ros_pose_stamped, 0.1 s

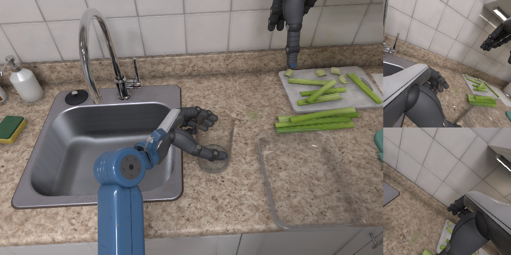R 769 35 296, 0 0 -100, 100 0 0, 136, tips 21 -15 175, 30 148 177, 6 149 178, -18 150 173, -40 147 146. L 625 213 112, 10 -88 -47, -99 -12 -1, 102, tips 21 -4 177, 30 -127 178, 6 -128 178, -18 -129 172, -39 -133 153. Camera 161 273 674, 66 0 -75, -4 -100 -4
right_pose: {position: {x: 0.7687, y: 0.0346, z: 0.2960}, orientation: {x: 0.707, y: 0.707, z: -0.001, w: 0.000}}
right_gripper: {position: 0.1363}
right_thumb: {thumb_x: 0.0212, thumb_y: -0.0155, thumb_z: 0.1753}
right_index: {index_x: 0.0299, index_y: 0.1484, index_z: 0.1770}
right_middle: {middle_x: 0.0056, middle_y: 0.1491, middle_z: 0.1780}
right_ring: {ring_x: -0.0178, ring_y: 0.1497, ring_z: 0.1727}
right_little: {little_x: -0.0399, little_y: 0.1470, little_z: 0.1459}
left_pose: {position: {x: 0.6250, y: 0.2132, z: 0.1119}, orientation: {x: 0.640, y: -0.571, z: 0.385, w: 0.340}}
left_gripper: {position: 0.1023}
left_thumb: {thumb_x: 0.0213, thumb_y: -0.0040, thumb_z: 0.1768}
left_index: {index_x: 0.0296, index_y: -0.1272, index_z: 0.1781}
left_middle: {middle_x: 0.0059, middle_y: -0.1281, middle_z: 0.1778}
left_ring: {ring_x: -0.0175, ring_y: -0.1285, ring_z: 0.1725}
left_little: {little_x: -0.0391, little_y: -0.1325, little_z: 0.1530}

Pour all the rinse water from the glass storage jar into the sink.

right_pose: {position: {x: 0.7685, y: 0.0344, z: 0.2961}, orientation: {x: 0.707, y: 0.707, z: -0.001, w: 0.000}}
left_pose: {position: {x: 0.6253, y: 0.2135, z: 0.1117}, orientation: {x: 0.640, y: -0.571, z: 0.386, w: 0.340}}
left_gripper: {position: 0.0943}
left_thumb: {thumb_x: 0.0215, thumb_y: -0.0081, thumb_z: 0.1768}
left_index: {index_x: 0.0296, index_y: -0.1225, index_z: 0.1781}
left_middle: {middle_x: 0.0059, middle_y: -0.1231, middle_z: 0.1778}
left_ring: {ring_x: -0.0175, ring_y: -0.1235, ring_z: 0.1725}
left_little: {little_x: -0.0390, little_y: -0.1289, little_z: 0.1544}
